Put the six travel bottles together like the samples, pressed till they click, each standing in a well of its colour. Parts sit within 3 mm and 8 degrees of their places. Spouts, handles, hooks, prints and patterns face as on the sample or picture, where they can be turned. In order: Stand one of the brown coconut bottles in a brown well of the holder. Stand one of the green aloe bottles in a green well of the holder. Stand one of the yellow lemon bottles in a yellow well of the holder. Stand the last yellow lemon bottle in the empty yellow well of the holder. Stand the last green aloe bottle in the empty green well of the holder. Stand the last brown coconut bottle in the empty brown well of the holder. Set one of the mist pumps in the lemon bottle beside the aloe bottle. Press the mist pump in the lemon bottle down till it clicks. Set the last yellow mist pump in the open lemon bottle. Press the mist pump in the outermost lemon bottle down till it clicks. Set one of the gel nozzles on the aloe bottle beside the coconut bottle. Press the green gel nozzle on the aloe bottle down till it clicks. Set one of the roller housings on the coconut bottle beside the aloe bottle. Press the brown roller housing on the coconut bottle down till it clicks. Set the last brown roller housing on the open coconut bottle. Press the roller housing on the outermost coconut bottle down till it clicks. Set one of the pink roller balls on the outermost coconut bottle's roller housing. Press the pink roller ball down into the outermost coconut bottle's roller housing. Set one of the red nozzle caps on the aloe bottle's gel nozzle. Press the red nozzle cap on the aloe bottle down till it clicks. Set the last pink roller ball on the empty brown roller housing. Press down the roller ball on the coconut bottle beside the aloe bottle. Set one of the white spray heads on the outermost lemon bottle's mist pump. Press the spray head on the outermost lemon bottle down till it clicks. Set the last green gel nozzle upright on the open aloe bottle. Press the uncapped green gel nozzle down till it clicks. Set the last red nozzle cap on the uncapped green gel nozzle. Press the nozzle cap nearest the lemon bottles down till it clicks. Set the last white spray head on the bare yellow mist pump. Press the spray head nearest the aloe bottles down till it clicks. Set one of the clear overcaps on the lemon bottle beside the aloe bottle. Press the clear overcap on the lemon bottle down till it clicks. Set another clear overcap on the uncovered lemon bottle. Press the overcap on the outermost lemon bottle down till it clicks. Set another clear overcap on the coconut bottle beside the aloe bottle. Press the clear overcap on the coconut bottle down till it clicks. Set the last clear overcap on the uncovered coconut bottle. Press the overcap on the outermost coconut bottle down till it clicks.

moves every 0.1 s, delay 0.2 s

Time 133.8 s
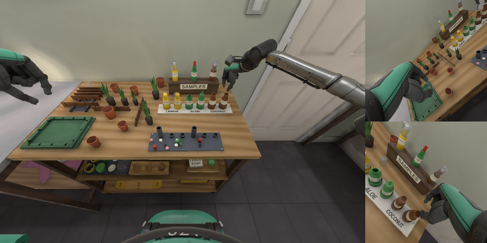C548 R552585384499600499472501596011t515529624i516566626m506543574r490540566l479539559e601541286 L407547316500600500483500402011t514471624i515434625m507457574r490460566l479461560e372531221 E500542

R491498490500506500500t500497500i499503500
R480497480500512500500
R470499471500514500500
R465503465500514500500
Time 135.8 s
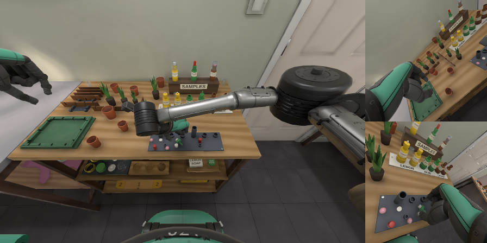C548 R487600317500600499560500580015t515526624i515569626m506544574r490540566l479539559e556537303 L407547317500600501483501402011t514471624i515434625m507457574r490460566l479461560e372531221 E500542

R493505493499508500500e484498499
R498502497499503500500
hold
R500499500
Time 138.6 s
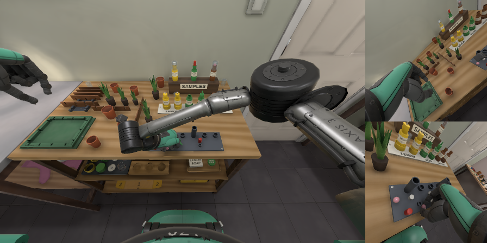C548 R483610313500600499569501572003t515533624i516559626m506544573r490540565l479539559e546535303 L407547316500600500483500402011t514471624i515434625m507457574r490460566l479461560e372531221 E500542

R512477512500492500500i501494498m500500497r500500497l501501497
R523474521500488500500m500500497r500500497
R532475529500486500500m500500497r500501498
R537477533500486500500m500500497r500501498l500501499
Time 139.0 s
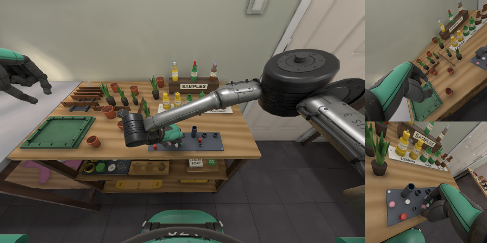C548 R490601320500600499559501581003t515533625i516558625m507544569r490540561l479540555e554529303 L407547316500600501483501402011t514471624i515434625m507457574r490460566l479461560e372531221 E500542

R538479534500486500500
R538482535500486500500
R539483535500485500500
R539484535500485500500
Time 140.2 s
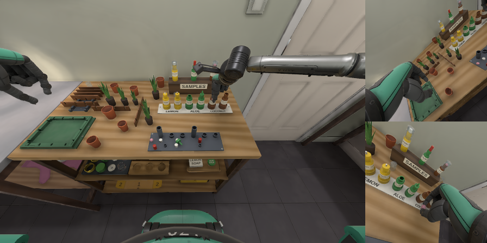C548 R537583364499600499501501600003t515533625i516558625m507544567r491541559l479541554e602520285 L407547316500600501483501402011t514471624i515434625m507457574r490460566l479461560e372531221 E500542

R534500530501486500500
R525505522501486500500
R517509514501486499500
R508506507501491499500
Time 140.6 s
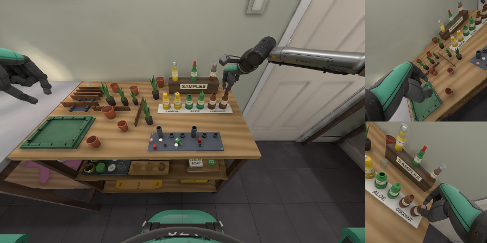C548 R552584378499600499477501597003t515533625i516558625m507544567r491541559l479541554e604524283 L407547316500600501483501402011t514471624i515434625m507457574r490460566l479461560e372531221 E500542

R503502502
Rt501507498i500496499r499501499
hold
hold
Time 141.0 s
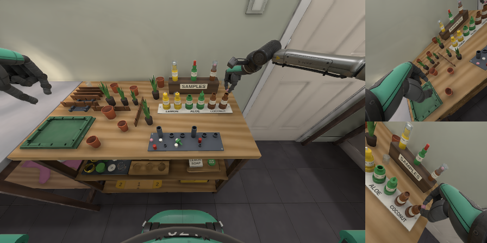C548 R553585379500600499472501596003t515533625i516559625m507544567r490541559l479541554e604525284 L407547316500600501483500402011t514471624i515434625m507457574r490460566l479461560e372531221 E500542

hold
R499502500
R499505500499500501500
R499507499
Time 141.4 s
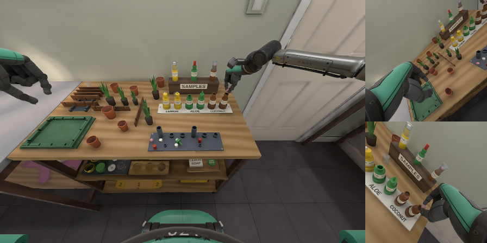C548 R553585379500600499472500596003t515534624i516559626m507544567r490542559l479541554e604525284 L407547316500600500483500402011t514471624i515434625m507457574r490460566l479461560e372531221 E500542

R500507499
R500506500
R500504500
hold
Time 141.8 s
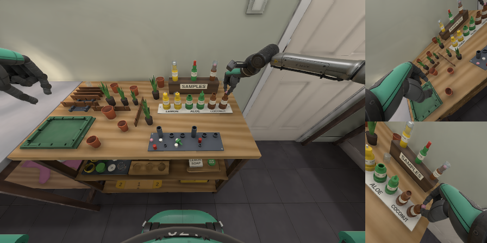C548 R553588379499600498472501596003t515534624i516559626m507544567r490542559l479541554e604527284 L407547316500600500483500402011t514471624i515434625m507457574r490460566l479461560e372531221 E500542

hold
hold
Rt501503499i501497499
R500499500t499500500i500499500
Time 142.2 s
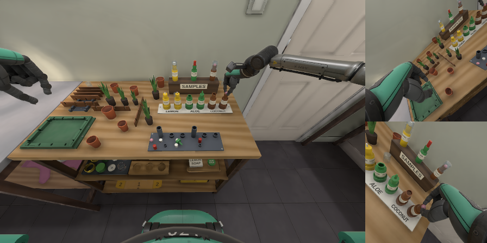C548 R553589379499600499472501596003t515534624i516559626m507544567r490542559l479541554e604527284 L407547316500600500483500402011t514471624i515434625m507457574r490460566l479461560e372531221 E500542

R500498500t500499500i500501500
R500497500t500498500i500502500
R501495500t500498500i499503500
R501493500501500499500t500497500i499503500
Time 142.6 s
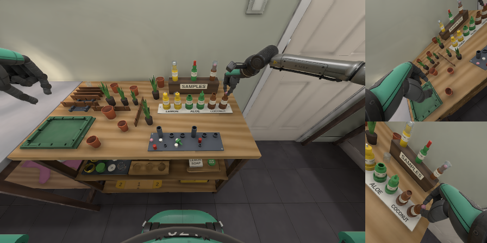C548 R553588379499600498472501596006t515532624i516561626m507544567r490542559l479541554e604527284 L407547316500600500483500402011t514471624i515434625m507457574r490460566l479461560e372531221 E500542

R501493500t500497500i499505500m500500502r500500502l500500502
R500494499t500497500i500503500r500499505l500499504
Rm500500502
R500499500m500500502r500499503l501499503
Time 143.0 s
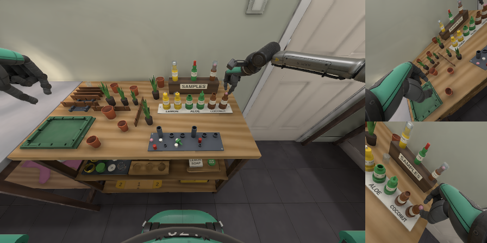C548 R553586379500600499472500596011t515529624i515565626m507544568r490541561l478541556e604526284 L407547316500600500483500402011t514471624i515434625m507457574r490460566l479461560e372531221 E500542

Rm500500502r500500502l500500501
Rm500500502r500500502l500500501
Rt500503500i500495500m499500504r500500502l500499501
Rt500505500i500493500
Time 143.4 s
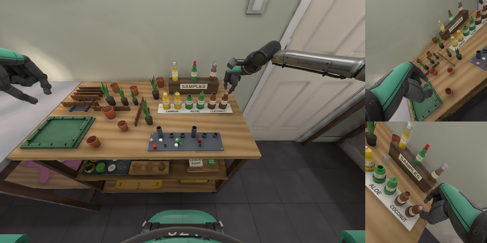C548 R553585379500600499472501596012t515528624i515566626m507544570r490540565l478540559e604526284 L407547316500600500483500402011t514471624i515434625m507457574r490460566l479461560e372531221 E500542

Rt500505500i501492499
Rt500505500i501492499m500500501
Rt500505500i501494500
Rt500505500i500496500
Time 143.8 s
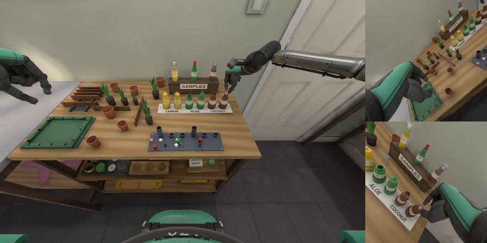C548 R553585379500600499472501596002t515533624i516557625m506544574r490540566l478539560e604526284 L407547316500600500483500402011t514471624i515434625m507457574r490460566l479461560e372531221 E500542

Rt500505500i501495500
Rt500505500
Rt500505500i500498500
R500503500t500505498i500495498r500500499
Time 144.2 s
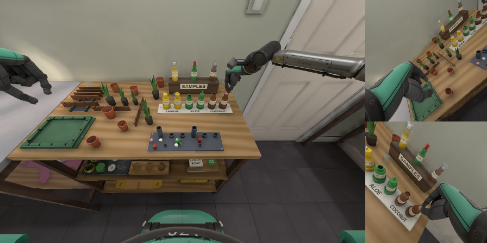C548 R553585379500600499472501596000t515539625i517552626m506544574r490540566l478539560e604526284 L407547316500600500483500402011t514471624i515434625m507457574r490460566l479461560e372531221 E500542

R500506499t501509497i502490497m500500498r500500497l501501498
R501508499t501505498i501495498m500500497e499499501
R501509500t500505499i500499500l500501498
R500512499t501509497i501493497m500500498l500500499
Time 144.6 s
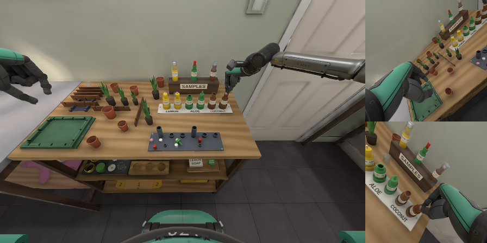C548 R553587379500600500472500596000t515539625i517550625m506544572r490540564l479540558e604526284 L407547316500600500483500402011t514471624i515434625m507457574r490460566l479461560e372531221 E500542

R501517499499500500500t501510497i501491497m500500498r500501498l500500498
R502520499m500500497
R502522499r500501498l500501498
R502523499r500500498
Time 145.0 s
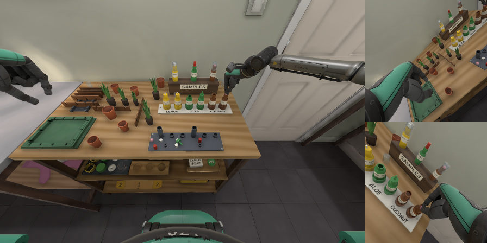C548 R553588380499600501472499596000t514540625i517550625m506544569r490541562l478540556e604527285 L407547317500600501483501402011t514471624i515434625m507457574r490460566l479461560e372531222 E500542

hold
hold
R503517499
R503511499
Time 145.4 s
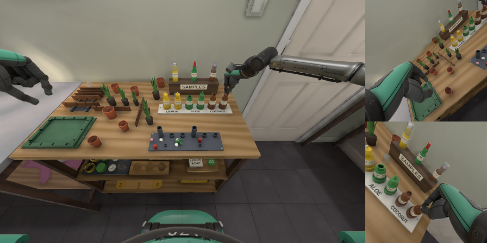C548 R553588380499600501472498596000t514539625i517550625m506544568r490541560l478541555e604527285 L407547317500600501483501402011t514471624i515434625m507457574r490460566l479461560e372531222 E500542

R503505500
R502501499
R502500499
Rt501507498i500497499m500500501r500500501l501499501
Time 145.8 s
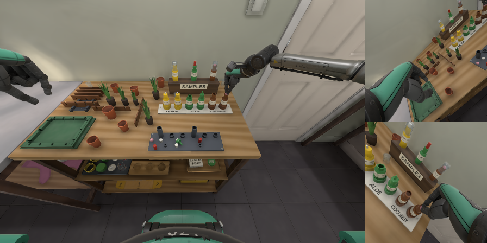C548 R553588379499600499472500596000t514539625i517550625m506544568r490541560l478541555e604526284 L407547316500600500483500402011t514471624i515434625m507457574r490460566l479461560e372531221 E500542

Rm500500502r500500502
Rt501509498i501495498l501499502
Rt502511497i502492497m501500500l500500501
Rt501505498i500498499m500500501
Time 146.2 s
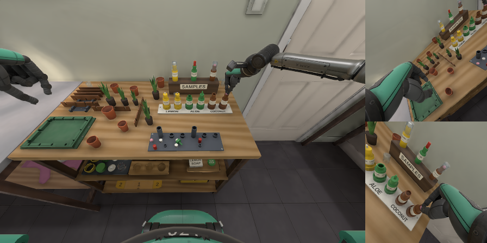C548 R553587379500600499472501596000t514540625i517550625m506544570r490541562l479540556e604526284 L407547317500600501483501402011t514471624i515434625m507457574r490460566l479461560e372531221 E500542

R500500500t501495499i498510501m500500503r500500502l500500502
Rt501488499i498518501m500500504r500499503
R500497500t501488500i498518501m500500503r500499503
R500488499500504500500i498519499m500500502r500500502l500500502
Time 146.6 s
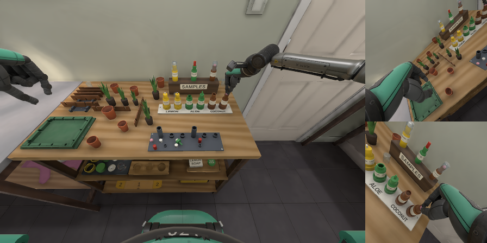C548 R553587379500600499472501596000t515535624i516555626m506543573r490541564l479540558e604526284 L407547317500600501483501402011t514471624i515434625m507457574r490460566l479461560e372531221 E500542

R499477498500508500500i499510498
R494466492500513500500t500499500i500501499
R490460484500516500500i500496500
R485461477500518500500
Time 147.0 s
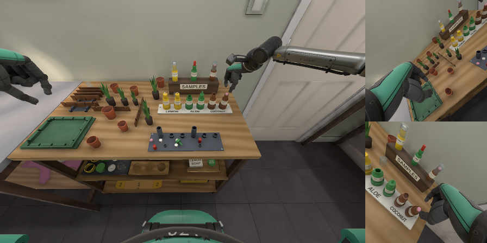C548 R552579377499600499483501599016t515526625i515571625m506543574r490540566l478539560e604522283 L407547316500600500483500402011t514471624i515434625m507457574r490460566l479461560e372531221 E500542

R481466472500518500500e498478495
R478472468499518500500e495478497
R477477465499519500500
R475483463499519500500
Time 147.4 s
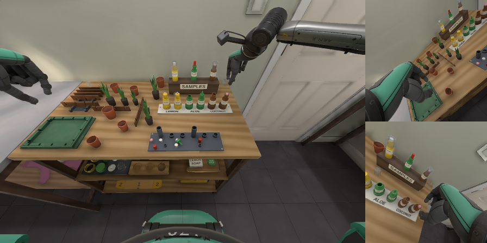C548 R545564366499600500510500600014t515526625i515568625m506543574r490540566l478540560e604513280 L407547316500600500483500402011t514471624i515434625m507457574r490460566l479461560e372531221 E500542

R474488461499518500500
R473495460499518499500
R473501460499518499500
R474509461499518500500
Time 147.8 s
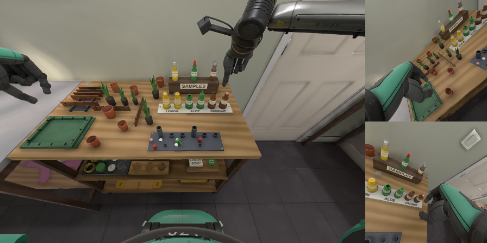C548 R535558350500600500537500593014t515526625i515568625m506543574r490540566l478540560e600507281 L407546316500600501483501402011t514471624i515434625m507457574r490460566l479461560e372531221 E500542

R475516462499518500500e475492514
R477524465498519500500e473495516
R480530469498519500500
R483537474499518500500
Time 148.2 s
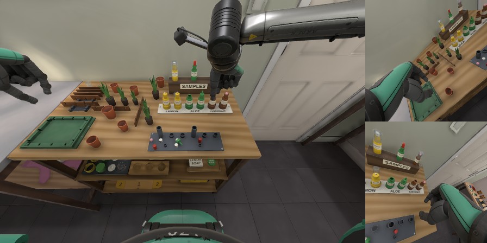C548 R525565334500600500560500580014t515526625i515568625m506543574r490540566l478540560e591504287 L407547316500600501483500402011t514471624i515434625m507457574r490460566l479461560e372531221 E500542

R486541480499518500500
R490544485499518500500
R493544488500518500500
R496542491500518499500
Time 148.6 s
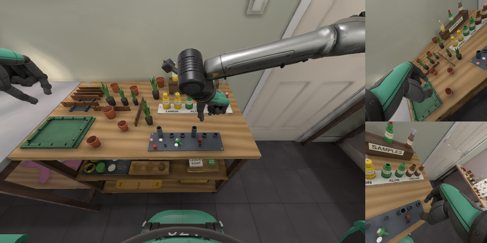C548 R519582324500600499580501561014t515526625i515568625m506543574r490540566l478540560e579509295 L407547316500600500483500402011t514471624i515434625m507457574r490460566l479461560e372531221 E500542

R497539495500519500500
R499532498500519500500e480513508
R500523499500517500500e483501504
R500511499500510500500
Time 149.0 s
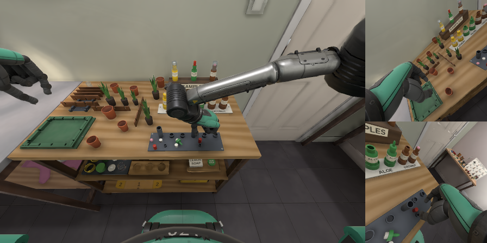C548 R518598322500600499593500536014t515526625i515568625m506543574r490540566l478540560e571518300 L407547316500600500483500402011t514471624i515434625m507457574r490460566l479461560e372531221 E500542

R500503499
hold
hold
hold
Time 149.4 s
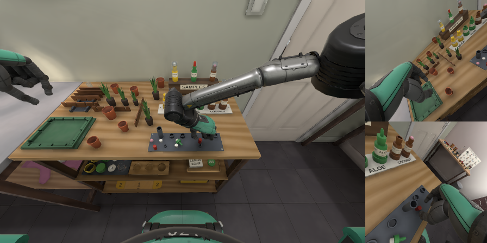C548 R518602322501600499596500528014t515526625i515568625m506543574r490540566l478540560e568518301 L407547317500600500483500402011t514471624i515434625m507457574r490460566l479461560e372531221 E500542

R500500500
R500503500
R501508501
R501512501
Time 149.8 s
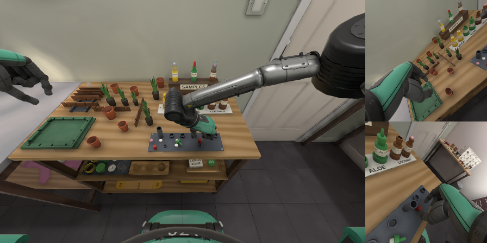C548 R518602322500600499596500528014t515526625i515568625m506543574r490540566l478540560e568518301 L407547317500600500483500402011t514471624i515434625m507457574r490460566l479461560e372531221 E500542

R500514501
R500513500500501500500
R500510500
R500506499
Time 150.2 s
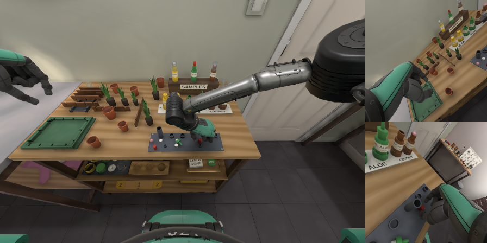C548 R518608322500600499596500528014t515526625i515568625m506543574r490540566l478540560e567522301 L407547317500600500483500402011t514471624i515434625m507457574r490460566l479461560e372531221 E500542

R500503499
hold
hold
hold
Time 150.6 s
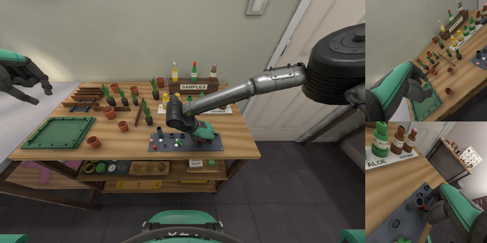C548 R518610322500600499596500527014t515526625i515568625m506543574r490540566l478540560e566523302 L407547317500600500483500402011t514471624i515434625m507457574r490460566l479461560e372531221 E500542

Rt500505500i500495500
hold
Rt500505500i501495500
Rt500505500i501495500
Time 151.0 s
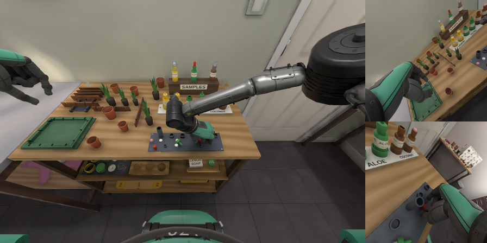C548 R518610322500600499596500527008t515530625i515563625m506543574r490540566l478540560e566523302 L407547317500600500483500402011t514471624i515434625m507457574r490460566l479461560e372531221 E500542

Rt500505500i501495500
Rt500505500i500495500
Rt500502499i500498499
Rt500505498i500494498m500500498r500500498l501500498
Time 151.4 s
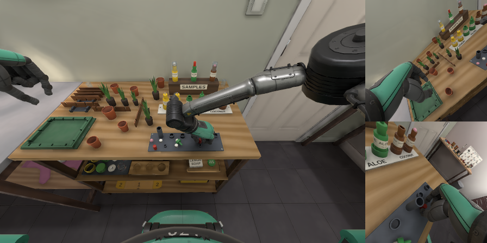C548 R518609322500600499596500527003t515534625i516560626m506543574r490540566l478540560e566523302 L407547317500600500483500402011t514471624i515434625m507457574r490460566l479461560e372531221 E500542

R500492501500497500500i501495498m500500497r500500497
R500480501500493500500t501507498i501494498m500500497r500500497l501500497
R500467505500489500500m500500497r500500497
R501458511500486501500m500500497r500500497l500500498
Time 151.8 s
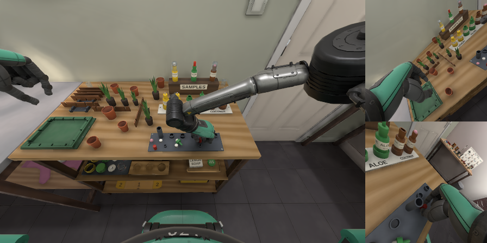C548 R518606322500600499595500532002t515534624i516559625m506544572r490540563l479540557e568520301 L407547317500600500483500402011t514471624i515434625m507457574r490460566l479461560e372531221 E500542

R502455521500484500500m500500497r500500497l500500498
R503459530500484500500
R504466537500484500500m500500497r500501498l500501498
R504472542500484500500
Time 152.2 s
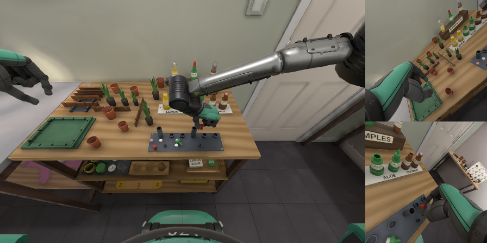C548 R518588331500600499585500552002t515534624i516559625m507544568r490540560l479540555e574510297 L407547317500600501483501402011t514471624i515434625m507457574r490460566l479461560e372531221 E500542

R505478546500484500500
R506484549500484500500
R506490550501484500500
R506495551501484500500
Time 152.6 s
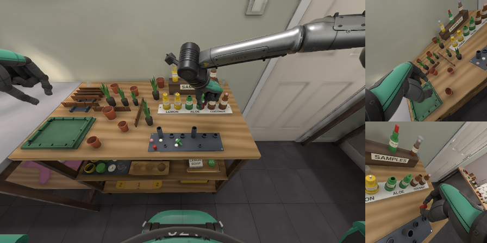C548 R520578350500600498571501571002t515534624i516559625m507544566r490541559l479541553e577508295 L407547317500600501483501402011t514471624i515434625m507457574r490460566l479461560e372531221 E500542

R506500549501484500500
R505504545501484500500
R504507537501484500500
R503509526501484500500
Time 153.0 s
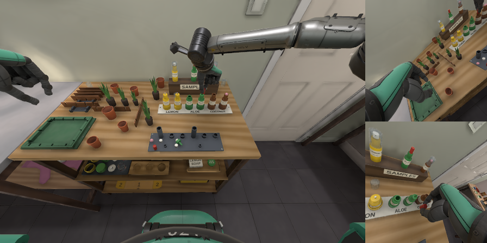C548 R522577371500600498552501585002t515534624i516559625m507544566r490541559l479541553e575512297 L407547317500600501483501402011t514471624i515434625m507457574r490460566l479461560e372531221 E500542

R502508515501487501500
hold
R499502500
R499501499
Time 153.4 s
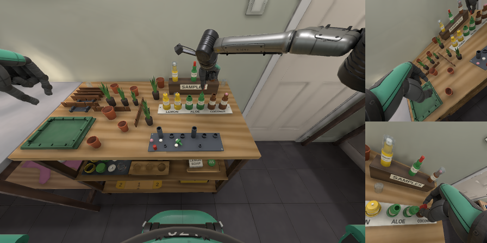C548 R523580379500600499537501593002t515534624i516559625m507544566r490541559l479541553e576515298 L407547317500600500483500402011t514471624i515434625m507457574r490460566l479461560e372531221 E500542

hold
hold
R500503499501500500500
R500506499
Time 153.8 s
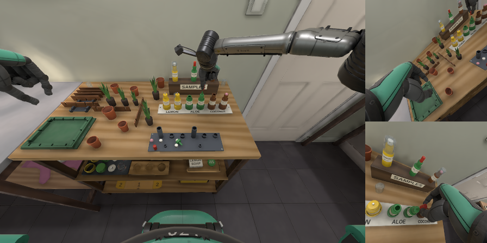C548 R523580378500600499537501593002t515534624i516559625m507544566r490541559l479541553e576515298 L407547317500600500483500402011t514471624i515434625m507457574r490460566l479461560e372531221 E500542

R500510500501500501500
R500512500
R500512500
R500510500e498499500
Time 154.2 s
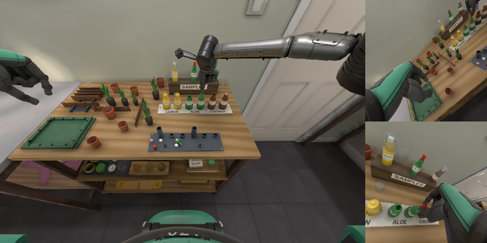C548 R523584378499600500537500593002t515534624i516559625m507544566r490541559l479541553e577517298 L407547317500600500483500402011t514471624i515434625m507457574r490460566l479461560e372531221 E500542

R500507500e497499501
R500504499e501502500
Re501502500
hold
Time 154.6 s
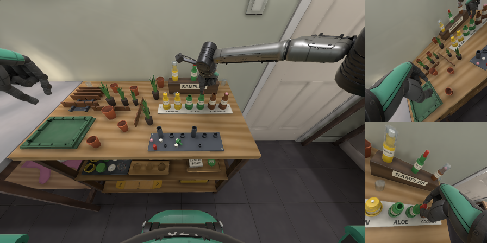C548 R523587378499600500537500593002t515534624i516559625m507544566r490541559l479541553e576517298 L407547316500600501483501402011t514471624i515434625m507457574r490460566l479461560e372531221 E500542

hold
hold
Rt501505499i501496499
Rt500502500i500499500
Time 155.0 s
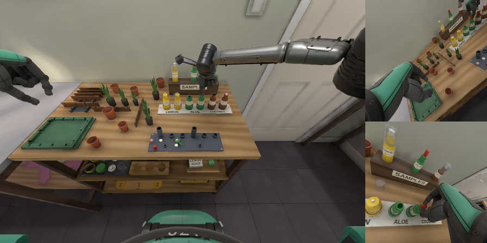C548 R523588378499600500537500593002t515534624i516559625m507544566r490541559l479541553e576517298 L407547317500600500483500402011t514471624i515434625m507457574r490460566l479461560e372531221 E500542

R500499500t500499500i500501500
R500497500t500499500i500501500
R500493500t500498500i500502500
R500489500t500497500i499502500
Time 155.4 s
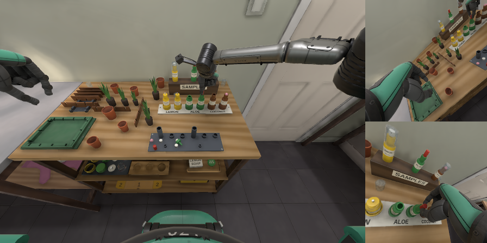C548 R523587378499600500537500593004t515533624i516560625m507544566r490541559l479541553e576517298 L407547317500600500483500402011t514471624i515434625m507457574r490460566l479461560e372531221 E500542

R500487500t500497500i499503500
R500487500t500497500m500500502r500500502l500500502
R502490504i500502500m500500505r500498503l500499504
R505495508499500499500m500500505r500498503
